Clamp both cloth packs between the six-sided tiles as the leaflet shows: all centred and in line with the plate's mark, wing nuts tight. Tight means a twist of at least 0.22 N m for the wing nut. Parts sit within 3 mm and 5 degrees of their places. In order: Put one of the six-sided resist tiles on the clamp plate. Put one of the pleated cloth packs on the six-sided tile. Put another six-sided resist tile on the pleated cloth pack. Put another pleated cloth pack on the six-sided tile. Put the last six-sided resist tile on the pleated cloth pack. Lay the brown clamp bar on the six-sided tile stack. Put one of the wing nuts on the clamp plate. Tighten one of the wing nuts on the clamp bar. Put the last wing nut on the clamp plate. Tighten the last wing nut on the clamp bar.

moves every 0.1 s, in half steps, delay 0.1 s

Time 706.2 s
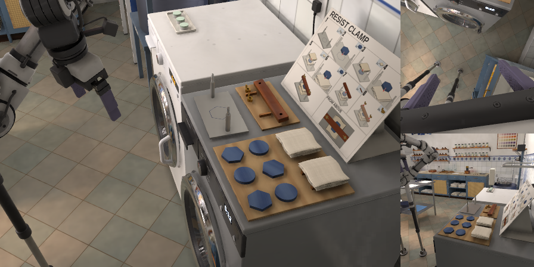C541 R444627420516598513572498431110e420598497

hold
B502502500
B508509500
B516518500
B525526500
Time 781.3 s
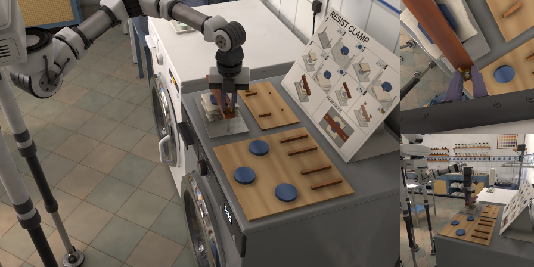C541 R515689495500600499599500485016e446628553

R500500500502574499500
R500500500503574501500
R500500500501570502500
R500500500500546500500
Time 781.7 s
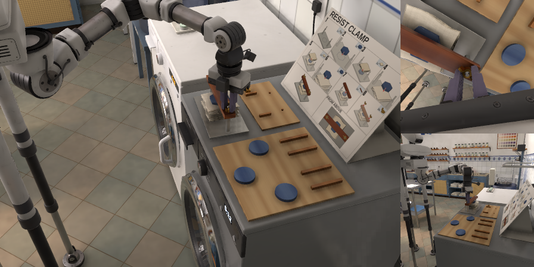C541 R515689495500600500579500439016e446630553

hold
R499500498500506500500
hold
hold
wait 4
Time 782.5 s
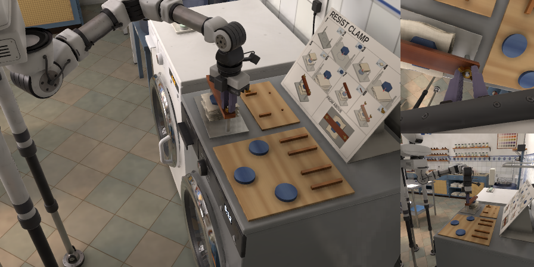C541 R515689495500600500570500429017e447631553

R499500498500502500521
hold
hold
hold
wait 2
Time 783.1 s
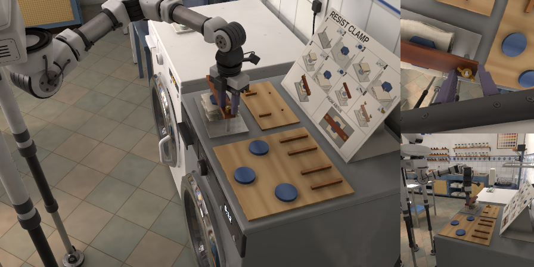C541 R515689495500600500570500428038e447631553

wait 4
R501500502
hold
hold
hold
R500486500500504500500
R501470506500508500516e498496501
R511462530500512500500
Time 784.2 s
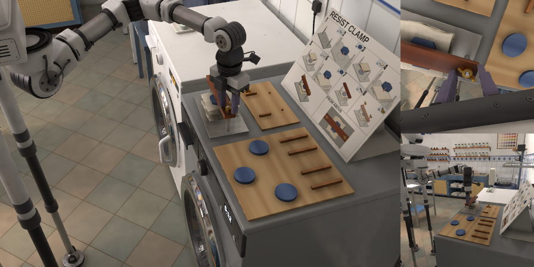C541 R515688495500600500569500428038e446631553

R521466556500516500500
R533480584500520500500
R537492598500522500500
R540500605500520500500
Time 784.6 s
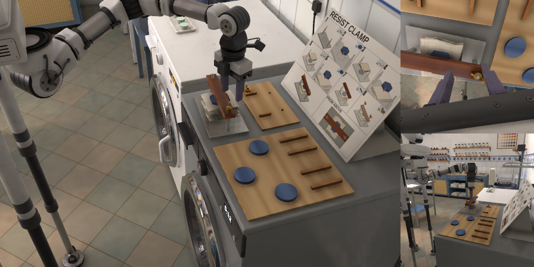C541 R519681505500600500561500421054e444630555

R540504605502520499500
R540512603502520499500
R536524600502522499500
R534540592500522500500
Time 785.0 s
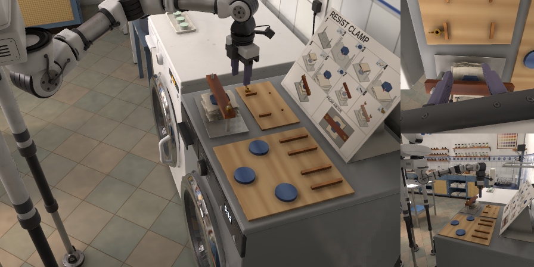C541 R527682526500600499549500413054e443633557

R531552581502522499500
R524558562502518499500
R518556545502516499500
R511544526500512500500
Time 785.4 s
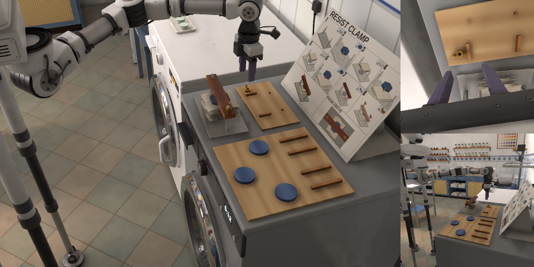C541 R534692542500600499535500406054e445639557

R507530514
R504516507502502499500
hold
hold
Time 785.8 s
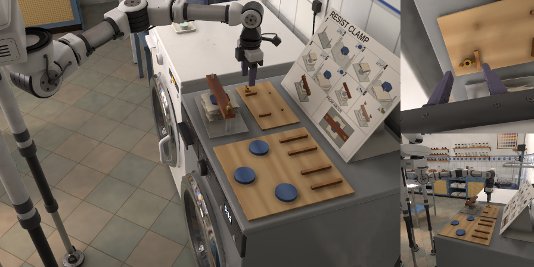C541 R535698546500600500530500405054e446643557

R500498500500500500500
hold
R499504498
R501516497
R501526497
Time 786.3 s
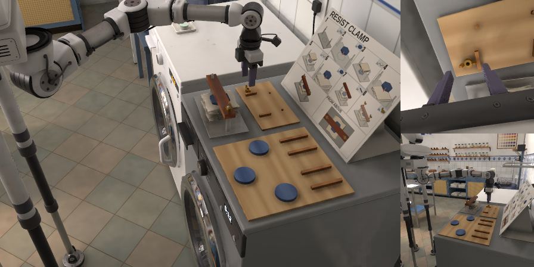C541 R535699546500600500530500405054e446643557

R503530496
R501528497
R500524500
R500516500
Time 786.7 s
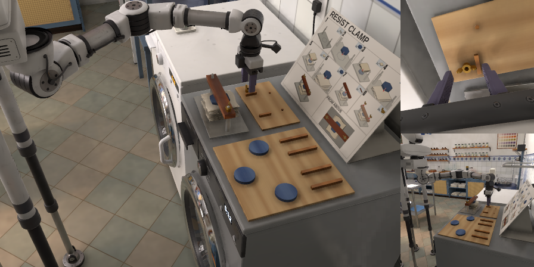C541 R536705546500600500530500405054e446645557

R500508500
hold
hold
R500500500500498500472
hold
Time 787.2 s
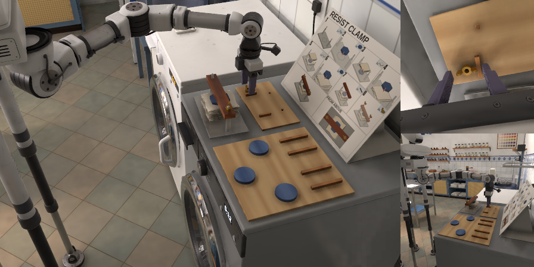C541 R536706546500600500530500405054e446646557

hold
hold
hold
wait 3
R500486500
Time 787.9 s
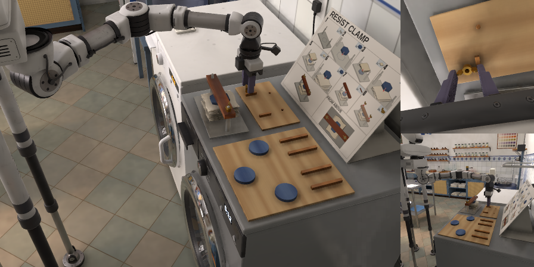C541 R536706546500600500531500405037e446646557

R500470500
R495446498
R485432496
R462426492
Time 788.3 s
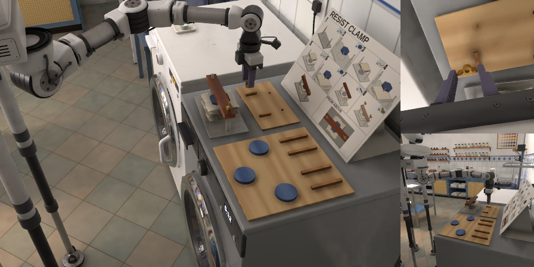C541 R535699546500600500531500405037e446644557

R442428486
R424434482
R419440480
R414452480e434478534
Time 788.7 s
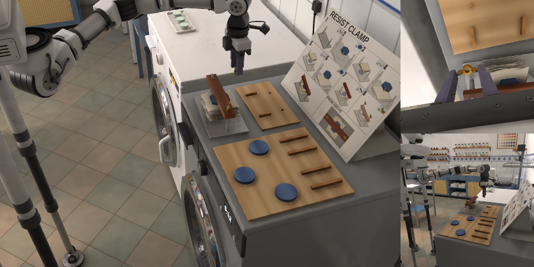C541 R523685543501600501531500405037e437635562

R419462480
R427476483
R439486485
R456496488
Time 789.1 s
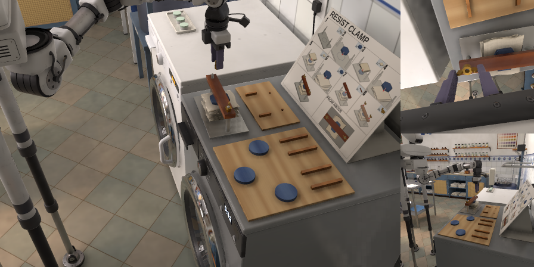C541 R507678539500600501531500405037e424631569

R471500492498500501500
R485504496
R493506499
R499506498
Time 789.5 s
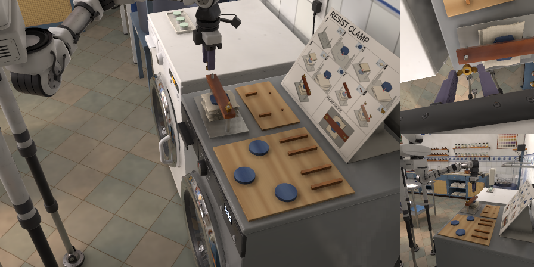C541 R502678538500600500530500405037e419631571

hold
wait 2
R503500501
R505504502
R508506503
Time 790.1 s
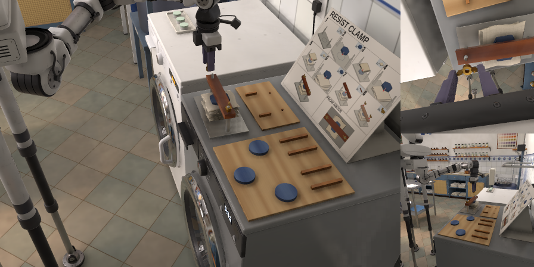C541 R502679538500600500530500405037e419631571

R511506504
R510506502
R508510503
R508510503
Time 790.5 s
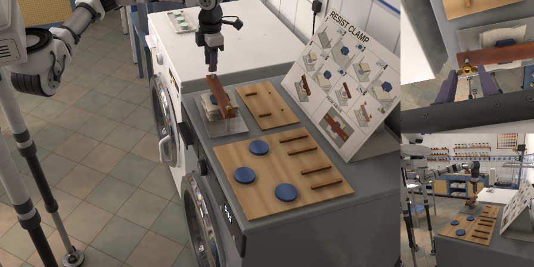C541 R504680538500600500530500405037e420632570

R505510502
R502512499
R500512500
R500512500
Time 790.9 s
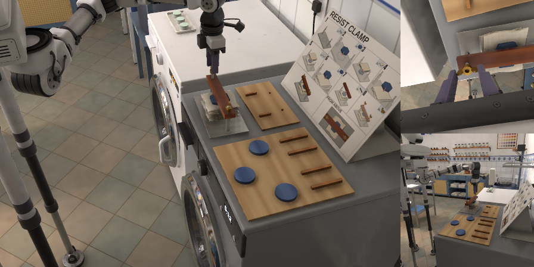C541 R505682538500600500530500405037e421633570

R500512500
R500512500
R500512500
R500512500
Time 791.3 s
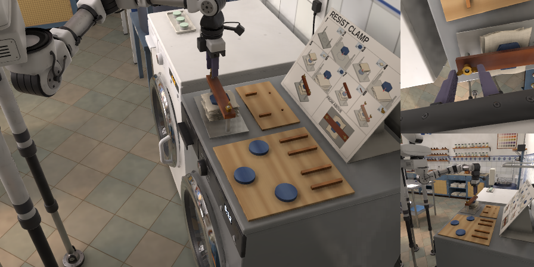C541 R505685538500600500530500405037e421634571

hold
R500500500
hold
hold
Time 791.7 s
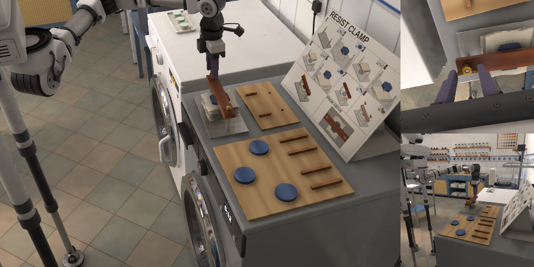C541 R505685538500600500530500405038e421634571

hold
hold
hold
R500500500500500500516
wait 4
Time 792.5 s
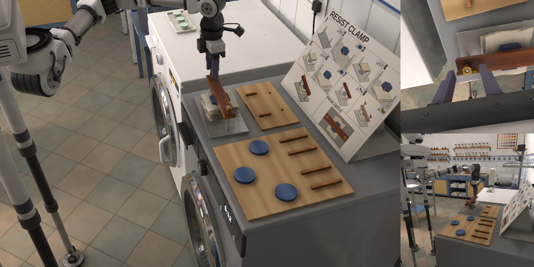C541 R505685538500600500530500405051e421634571

hold
R500500500500480500500
R500500500500440500500
R500500500500404500500
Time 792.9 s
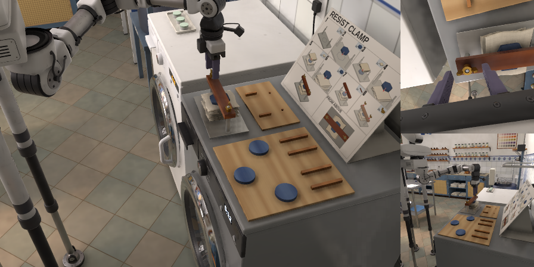C541 R505685538500600500534500406054e421634571

R500500500499390498500
R500500500499388498500
R500500500499388498500
R501500502500388500500
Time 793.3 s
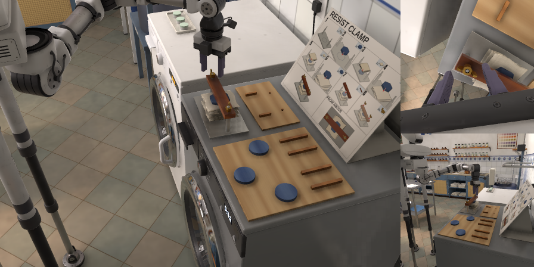C541 R505685538500600500587500451054e420630570

R500498500500388500500
R500500500499408498500
R500500500499448498500
hold
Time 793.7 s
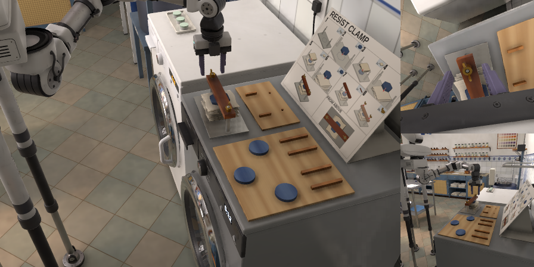C541 R505685538500600500597500523054e420625569

hold
hold
R492500493
R483500484501500502500
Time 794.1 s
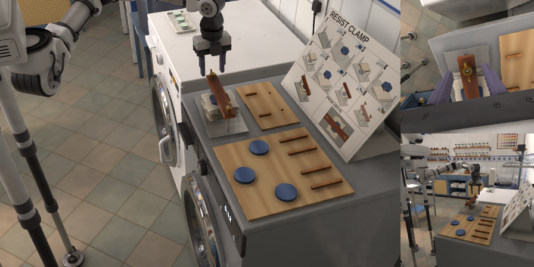C541 R505685538500600500595500531054e419624568

R479500466
R480498454
R471500463
R459500485
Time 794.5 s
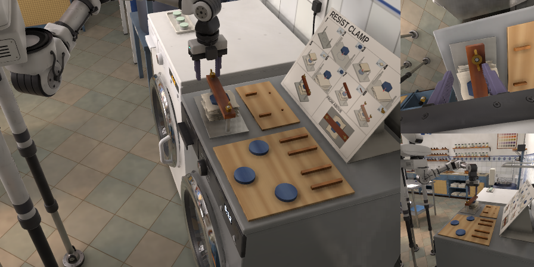C541 R501685531500600501595500531054e419623568

R453500514e455504518
R460500537498500501500
R482500554
R504502558
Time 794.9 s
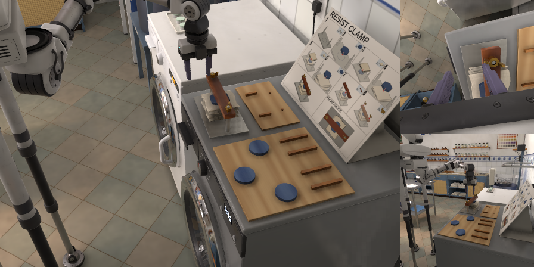C541 R493685535500600500595500530054e411623571

R527502542
R542502517
R547500486
R541500462
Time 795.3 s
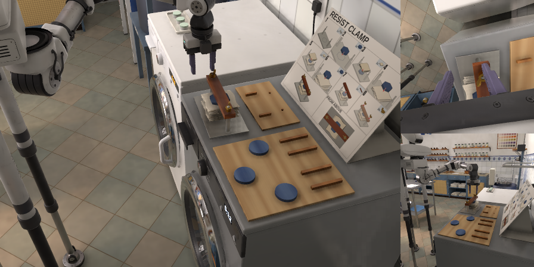C541 R498685541499600500595501531053e412624571

R520500446
R496500442
R472500460
R457500485
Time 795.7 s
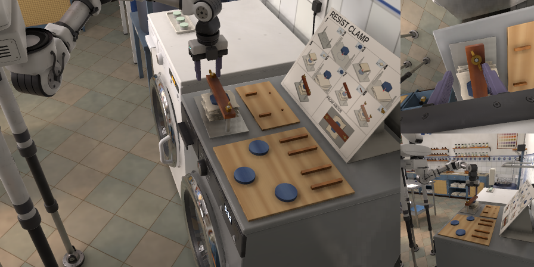C541 R501686531500600500595500531054e419623568

R454500516
R461500539
R482500554
R503502556
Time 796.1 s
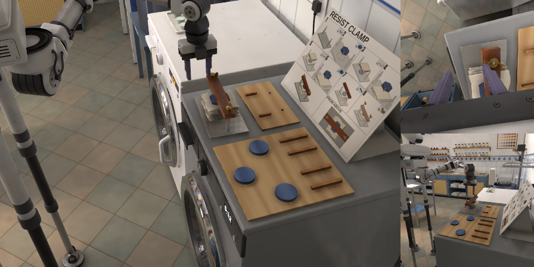C541 R493686535500600500595500530054e411622571

R528502540
R544502516
R547500486e547510488
R540500463
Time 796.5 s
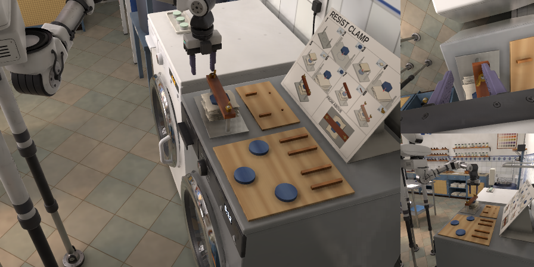C541 R498686541499600500595501531053e412624571

R518500446
R496500442
R471500459
R456500484
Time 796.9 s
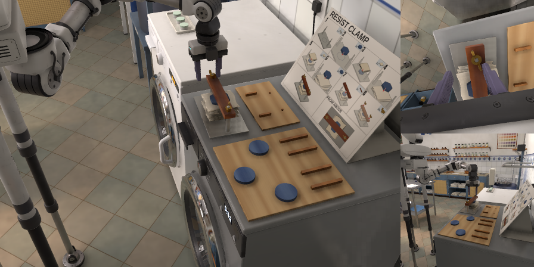C541 R501686531500600500595500531054e419624569

R454500516
R461500539
R483500555
R503502556
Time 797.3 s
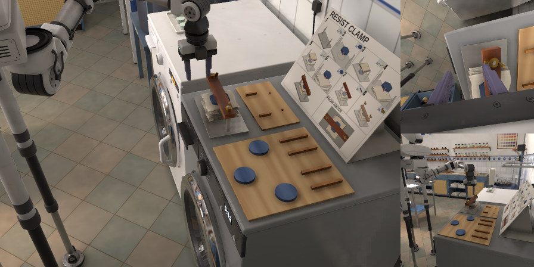C541 R493686535500600500595500530054e411623571

R529502541
R544502516
R547500486
R539500461
